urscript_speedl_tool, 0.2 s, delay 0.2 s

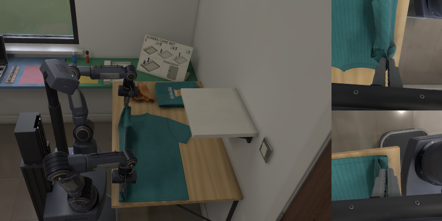R -103 1267 884, -13 99 -2, -98 -13 -13, 3. L -134 1163 1409, -10 99 -2, -99 -11 -13, 4. Base. Camera 2172, 6 64 76, 100 -9 0

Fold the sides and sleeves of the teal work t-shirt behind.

speedl(in_tool([-0.004, 0.053, -0.003, 0.22, -0.02, 0.00]), a=5) # right
rq_move(244) # right
speedl(in_tool([-0.004, 0.090, -0.018, 0.21, 0.02, 0.00]), a=5) # left
rq_move(255) # left
set_base([0.000, 0.000, 0.00])
